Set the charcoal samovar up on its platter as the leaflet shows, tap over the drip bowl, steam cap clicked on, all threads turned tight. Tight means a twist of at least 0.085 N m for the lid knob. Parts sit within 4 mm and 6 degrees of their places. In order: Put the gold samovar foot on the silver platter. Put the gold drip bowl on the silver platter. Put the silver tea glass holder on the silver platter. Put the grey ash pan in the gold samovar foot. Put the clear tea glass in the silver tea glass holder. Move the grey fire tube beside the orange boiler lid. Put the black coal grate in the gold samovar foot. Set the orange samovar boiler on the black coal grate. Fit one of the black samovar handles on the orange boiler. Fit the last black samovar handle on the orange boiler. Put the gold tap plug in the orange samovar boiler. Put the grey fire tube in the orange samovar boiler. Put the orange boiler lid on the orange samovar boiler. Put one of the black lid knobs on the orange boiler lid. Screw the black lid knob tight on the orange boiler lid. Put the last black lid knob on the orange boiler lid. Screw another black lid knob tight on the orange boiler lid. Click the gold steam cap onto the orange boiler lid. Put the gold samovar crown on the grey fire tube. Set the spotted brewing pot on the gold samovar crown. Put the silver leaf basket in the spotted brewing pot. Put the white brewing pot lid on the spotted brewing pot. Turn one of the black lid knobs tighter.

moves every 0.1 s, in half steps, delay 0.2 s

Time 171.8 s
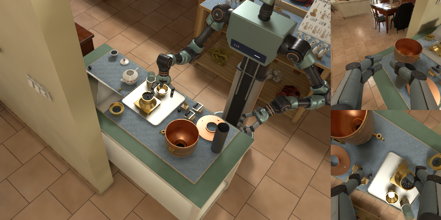C553 R508850544497598479401500514094t500444645i512555646m488555647e553829613 L611825470418549472472508596015t500517646i512484647m488485647e732813513

hold
B501502500
B501504500
B501505500
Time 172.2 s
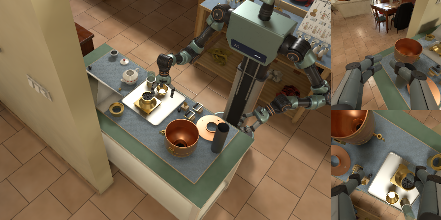C553 R508850544498598478401500514094t500444645i512555646m488555647e554829612 L611825470418549471472509596015t500517646i512484647m488485647e732813513

B501505500
B502506500
B502507500
B502507500
